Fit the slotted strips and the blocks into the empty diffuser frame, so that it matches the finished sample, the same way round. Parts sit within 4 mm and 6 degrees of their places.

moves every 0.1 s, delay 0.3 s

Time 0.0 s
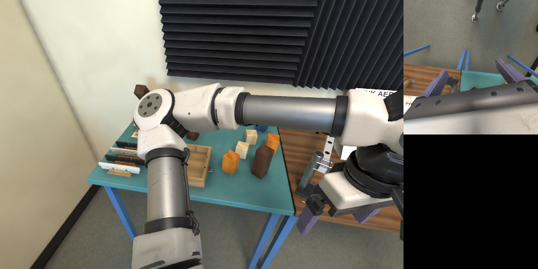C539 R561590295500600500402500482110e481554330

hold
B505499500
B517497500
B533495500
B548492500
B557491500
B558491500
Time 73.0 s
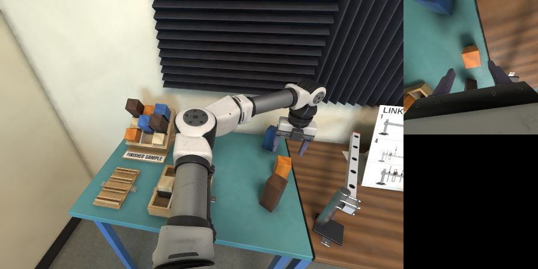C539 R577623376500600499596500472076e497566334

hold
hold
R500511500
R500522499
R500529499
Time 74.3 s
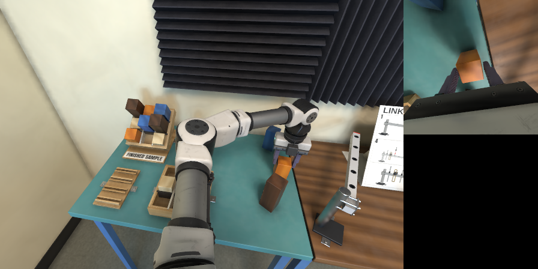C539 R578638375500600500596500471050e497574335

R500500500500500500490
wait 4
R493492498
R484484495
R469479491
R456480486500499500500
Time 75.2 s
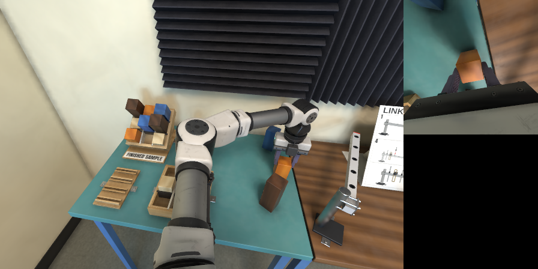C539 R578638375500600500596500471048e497574335

R447482484
R444483482499498500500
R444484482e446493483
R444485482499498501500
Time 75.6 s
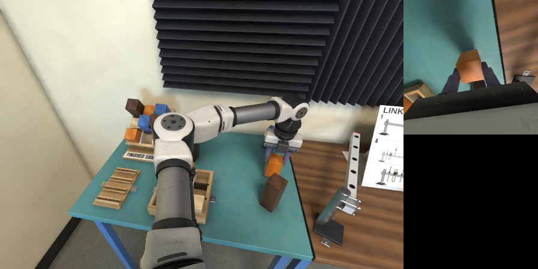C539 R564630371500600501596500472048e485569334

R443486482499498501500
R443486482
R443485482499498500500
R443485482500498500500
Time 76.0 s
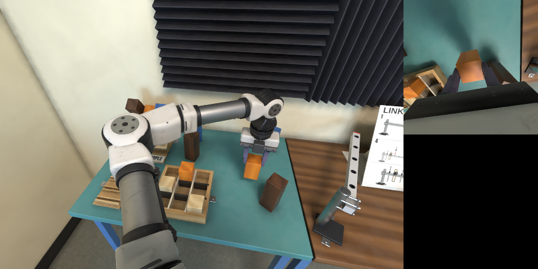C539 R539623363500600500597500474048e457565325

R443486483500498500500
R443486482499498500500
R443486483499498501500e461499459
R443486483499498501500
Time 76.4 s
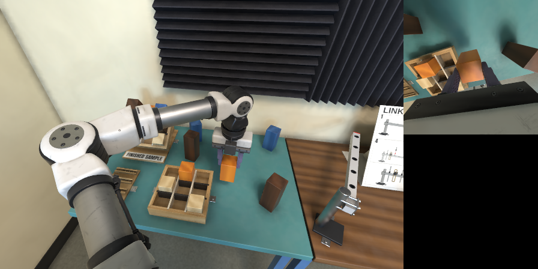C539 R517617356500600501597500477048e438561311

R443487483500498501500
R443489482500498500500
R443496482500498500500
R445504483499498500500
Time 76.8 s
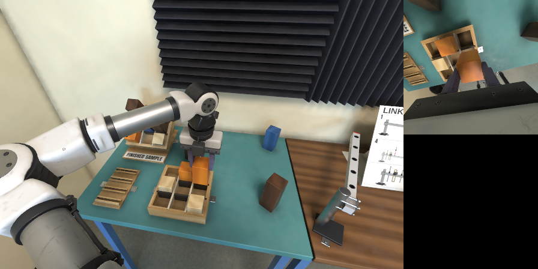C539 R494612349500600500598500480048e423561294

R453520486
R464532489
R480535493
R492529497
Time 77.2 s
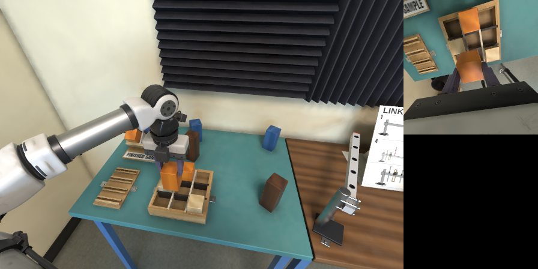C539 R472613343500600500598500482048e413564275

R499517499
hold
hold
hold
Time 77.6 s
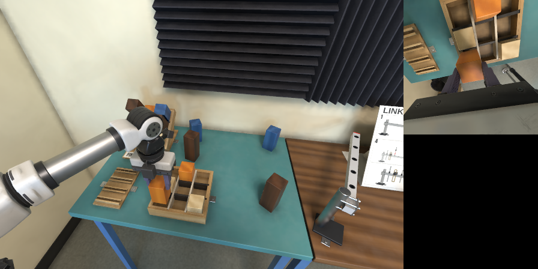C539 R467625341500600499598500482048e411570270

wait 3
R500502500
R499505500
R499509500
R500511500e499510500
R500515500
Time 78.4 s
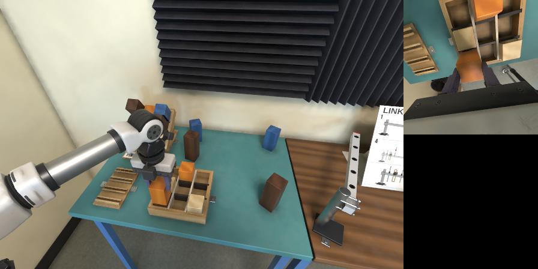C539 R467625341500600499598500482048e411570270

R500517500
R500516500
R500513500
R500508500
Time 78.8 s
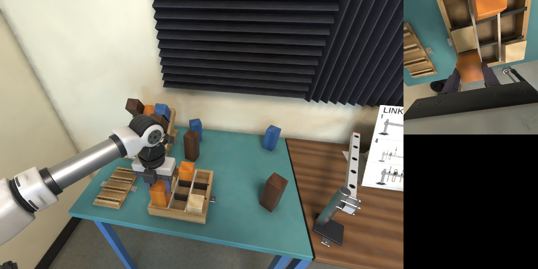C539 R467630341500600499598500482048e411573270

hold
hold
R500500500500499500515
hold
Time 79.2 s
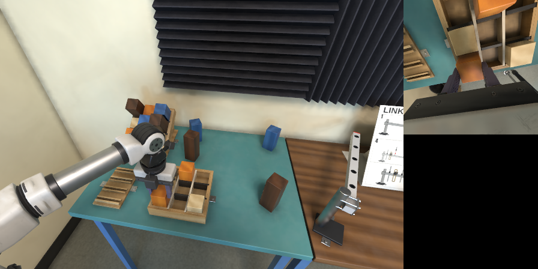C539 R467635341500600499598500482048e411576270

hold
hold
hold
hold
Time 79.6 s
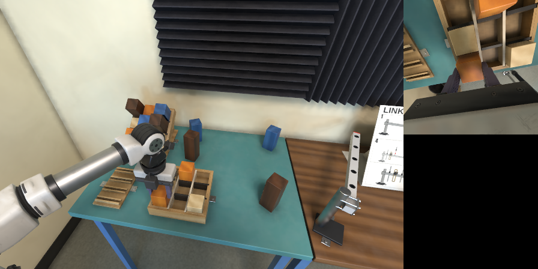C539 R467635341500600500599500483052e410576270

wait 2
R500490500
R502479501500501500513
R511470507501501500500
R523469515502502499500
R535475524503503498500
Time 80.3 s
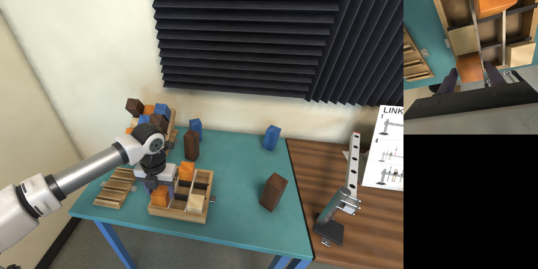C539 R467633341500600500599500483063e411574270

R542483530504505496500
R547490533505506496500
R548492533506507496500
R549494533507507496500
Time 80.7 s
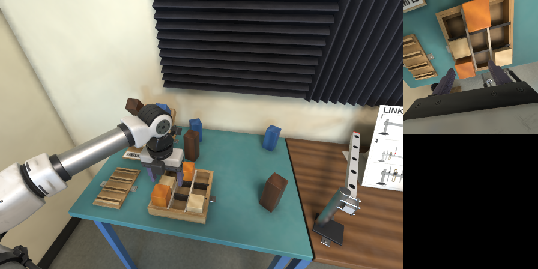C539 R475622346501600502598500480076e414570278

R548495533507507495500
R548496533507506495500
R548496533508506496500e527507534
R548496534508507496500e529507533
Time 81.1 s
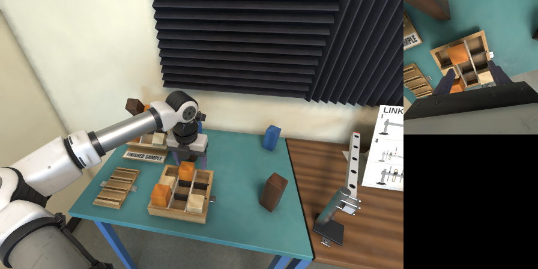C539 R494619359507599509596496471076e422569294

R548496534508507496500
R548497534508507496500
R548496533508506496500
R548496533508506496500
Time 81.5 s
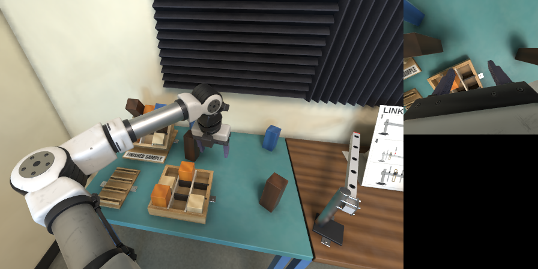C539 R513617373514597518592494462076e433571308

R548496534508506497500
R548496534508506497500
R548495534509506497500
R547495534509506497500
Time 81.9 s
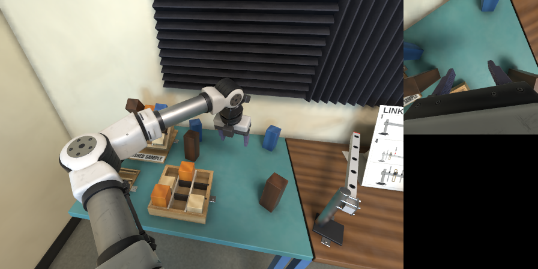C539 R535616387521594526588493452076e450572322

R547496534509507497500
R548497534509506498500
R547498534509505498500
R546499532507504498500
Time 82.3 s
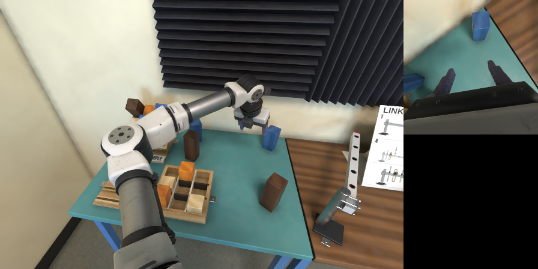C539 R552614399527590533584495445076e462572328

R541503530505503499500
R529510521
R514515511
R503512504
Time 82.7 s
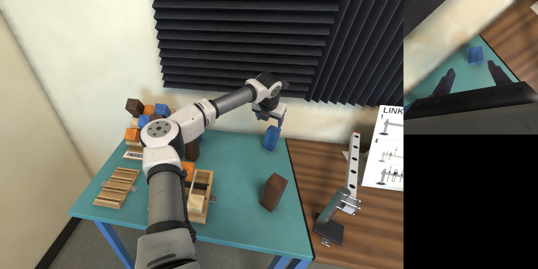C539 R573613414532586540579499438076e486574335

hold
hold
hold
hold
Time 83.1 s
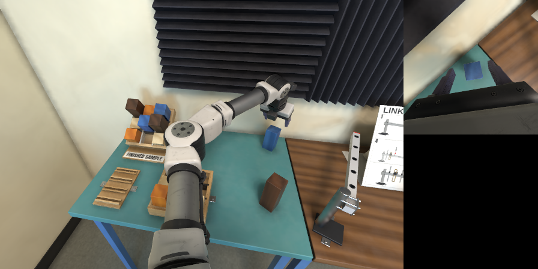C539 R579617418532585541578500438076e491576335

hold
R500507500
R500514499500501499500
R500522499
R500524499500501500500
R500522499
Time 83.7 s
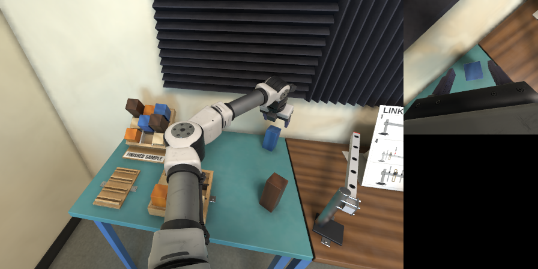C539 R579620418533585541578500438076e490577335

R500518500500501500460
R499512500500500500460
R499506500500500500460
R500502500
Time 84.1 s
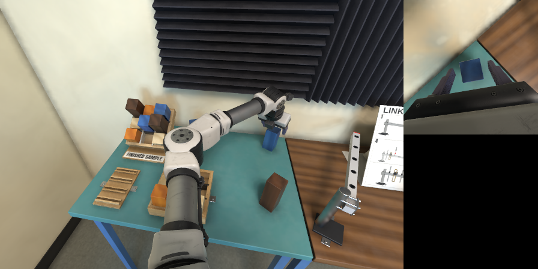C539 R579629417533585541577500437076e490581335

R501501500500500500460
R501500500500500500460
R501500500500500500490
R500500500500500500490
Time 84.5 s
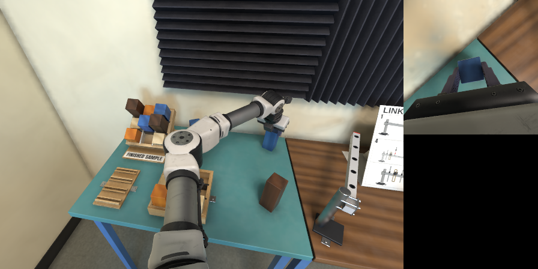C539 R578630417533585541577500437049e489582335

R500500500500500500490
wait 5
R496491498
R491482494500499500500
R478476485500497500500
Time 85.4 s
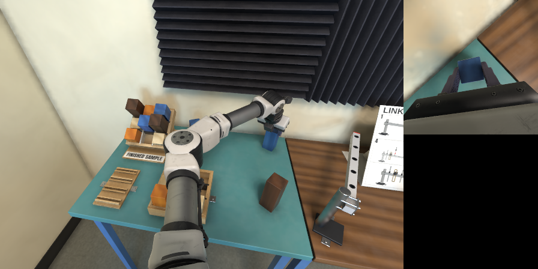C539 R579630417533585541577500437048e490582335

R466478476500494500500
R456483471499492500500
R453487469499491500500
R452491468499490500500e451495483
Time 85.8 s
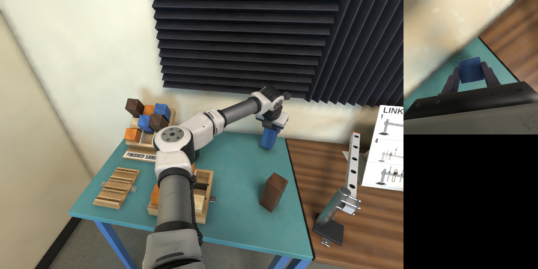C539 R573624413532585542579501439048e484579335

R451492468499490500500e452497480
R451494468499490500500e453496477
R451494468500490500500e455491474
R451494467499490500500e457493472
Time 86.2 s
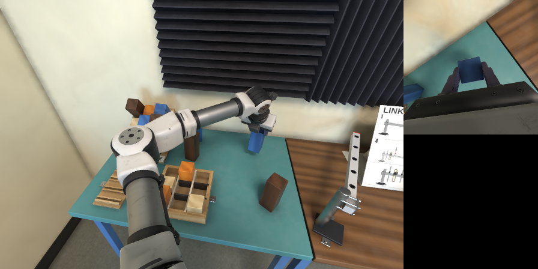C539 R552618400526585546587500451048e459575327

R451494467499490501500
R451493468499490501500
R452494468500490500500
R451494468499490500500
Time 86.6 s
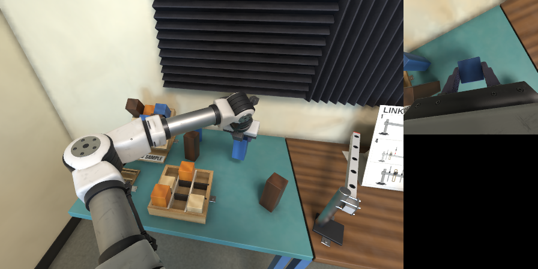C539 R535616388520585549592500462048e446573319

R451496467499490500500
R452498468499491501500
R457501471500494500500
R470508480500497500500
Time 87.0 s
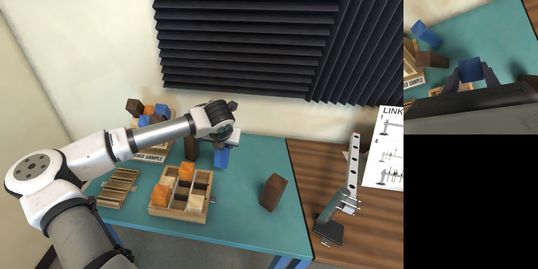C539 R513613374512585551597500477048e427571301

R484514489
R495512496
hold
hold
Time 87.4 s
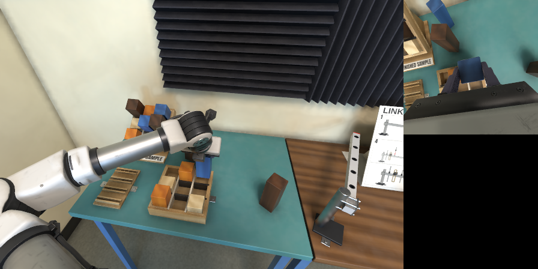C539 R501615366509585552598500482048e419572289

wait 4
R499504501500499500500
R499508501
R500511501
R500512500
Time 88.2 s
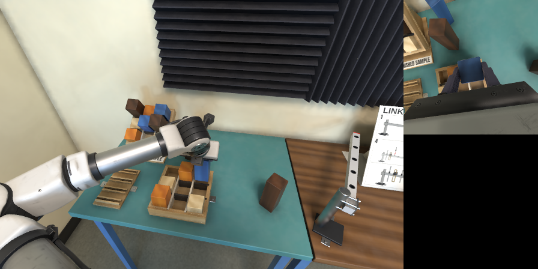C539 R500617365509585552598500482048e418573288

R500515500
R500517499
R500516499
R500513499
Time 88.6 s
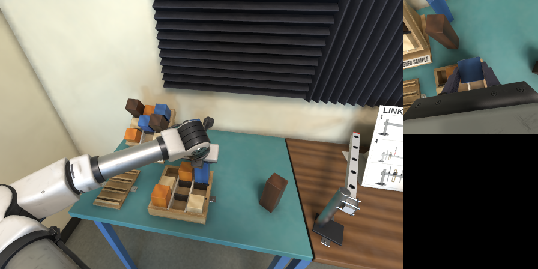C539 R500621366509585552599501483048e418575288

R500507500
hold
hold
R500501500500500500515
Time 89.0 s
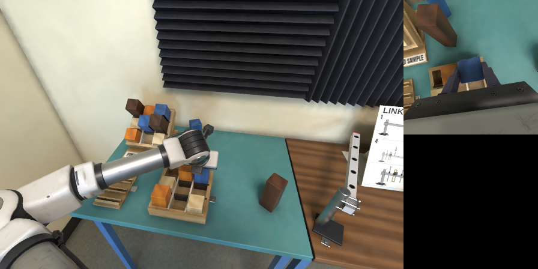C539 R500628365509585552599501483048e418579288

hold
hold
hold
hold
R500500500
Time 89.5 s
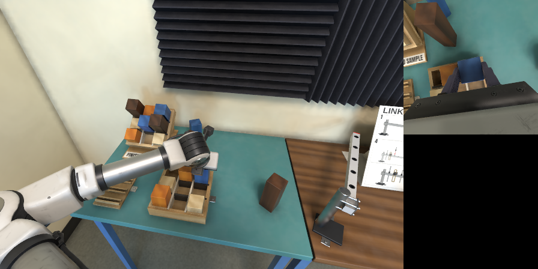C539 R500628365508585552599501483062e418579288

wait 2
R500489500
R500478502500501500513
R499473511502506501500
R499476520504512502500
R499483523506516502500
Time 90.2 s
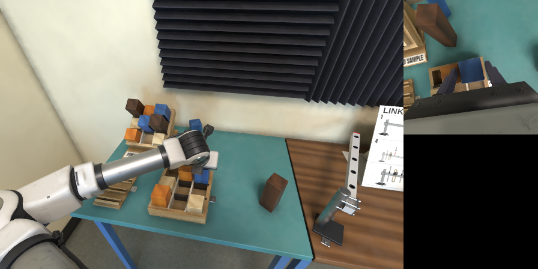C539 R500626365509585552599501483063e418579288

R500489520507518503500
R500493517507519503500
R500494516507520504500
R500495516507520504500
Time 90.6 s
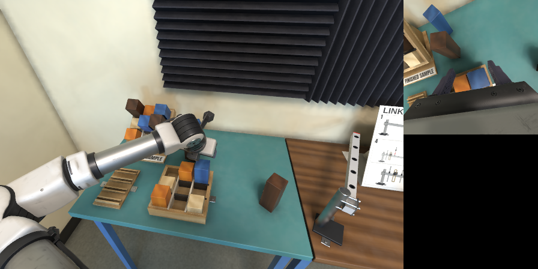C539 R500617373517582555593505464076e417575287

R501495515507519505500
R501495515506519505500
R501495515506519506500
R499495516506519507500
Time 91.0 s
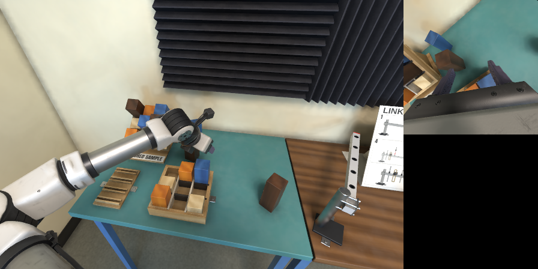C539 R500615379526578556581514443076e417577286

R499495515506519507500
R499495515506518507500
R500496515506518507500
R500496515506518508500
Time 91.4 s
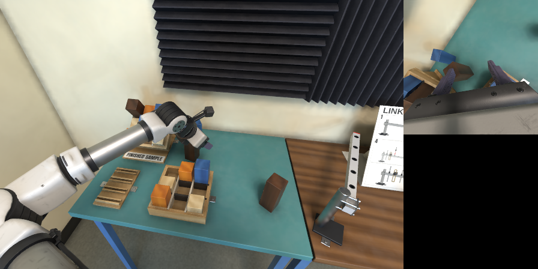C539 R500613386535577554559527424076e418577288

R499496515505518509500
R499496515505518510500
R499497515505518510500
R498497515505518510500
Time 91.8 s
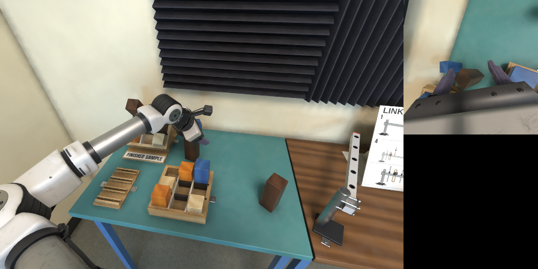C539 R500611391540576551538536415076e419578291

R498497515505517510500
R498497515505517511500
R498497515505517512500
R498497515505516512500
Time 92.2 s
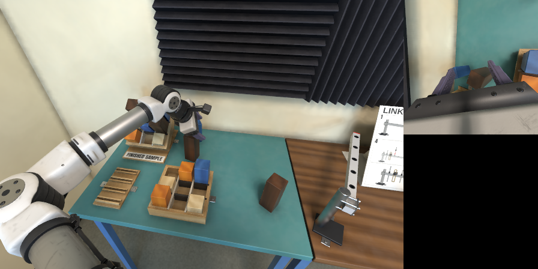C539 R499610398541579545507546412076e424577298

R498497515504516512500
R497498516504516513500
R497498516504516513500
R497498516504515514500
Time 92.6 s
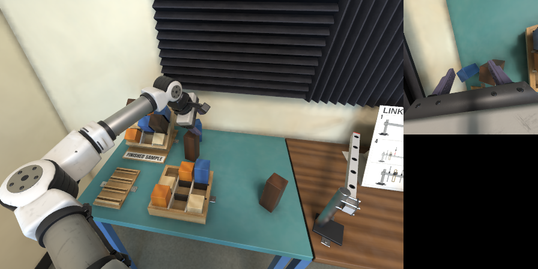C539 R499609403539583541483550415076e427575302

R497498515504515514500
R496498515504514515500
R496499516504514514500
R496499516504514515500
